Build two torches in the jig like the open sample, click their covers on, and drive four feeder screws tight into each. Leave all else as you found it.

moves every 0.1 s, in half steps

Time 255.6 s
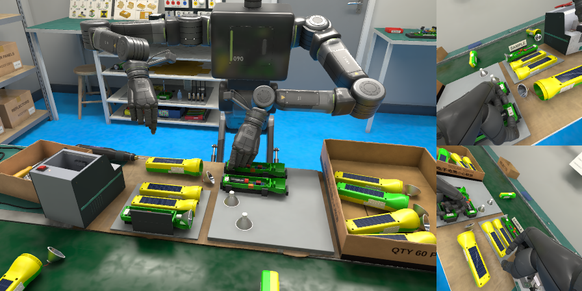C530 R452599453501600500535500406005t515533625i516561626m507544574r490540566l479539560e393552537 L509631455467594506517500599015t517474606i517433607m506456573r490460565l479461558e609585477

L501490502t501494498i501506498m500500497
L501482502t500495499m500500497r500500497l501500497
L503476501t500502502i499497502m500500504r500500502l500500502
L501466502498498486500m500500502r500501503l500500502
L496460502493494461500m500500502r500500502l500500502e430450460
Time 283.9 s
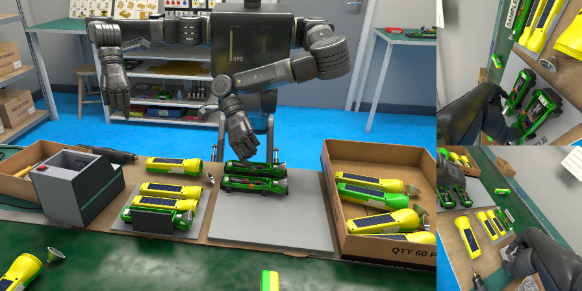C530 R430591463501600499534499406005t515533625i516561626m507544574r490540566l479539560e391551557 L522621447555583490517500599048t515496624i515410626m506457574r490459564l478461559e574552466

R447482525 L433500479503498525500l501500501
R476490511 L431500479503498525500
L431498479503500525500t500499500e477536507
R501498502 L429498480504500527500i500501500e480556509
L431500479504498527500e479564512
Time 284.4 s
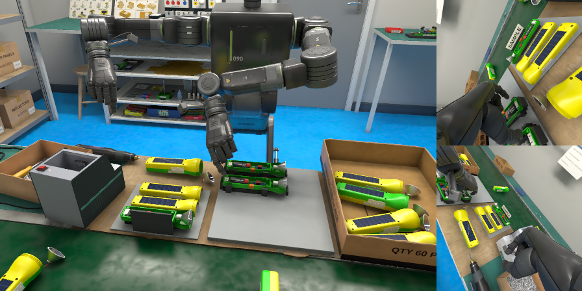C530 R423589466500600500534500406005t515533625i516561626m507544574r490540566l479539560e391550562 L503621442536593494516500599048t515496624i515410625m506457574r490459566l479461560e568560468

L432500481504498527500e474554515
L432500481502498528500
L431498479501498526500
L431500479502500523500
L432502481501500522500
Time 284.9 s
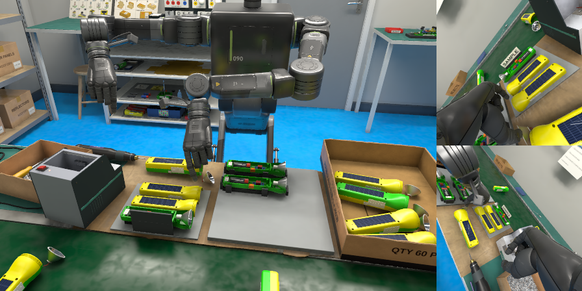C530 R423589466500600500534500406005t515533625i516561626m507544574r490540566l479539560e391550562 L484622436514599498514500599047t515496624i515410625m506457574r490459566l479461560e560569471

L432506483501500522500
L437510483501500517500
L447516485502500514500
L465522492500498509500
L486524498498498505500
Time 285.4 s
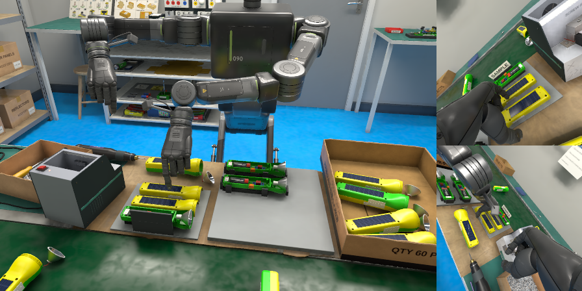C530 R423589466500600500534500406005t515533625i516561626m507544574r490540566l479539560e391550562 L469626432501600500513500599047t515496624i515410625m506457574r490459566l479461560e549572476

L496514502499500503500
L503504501
hold
hold
hold
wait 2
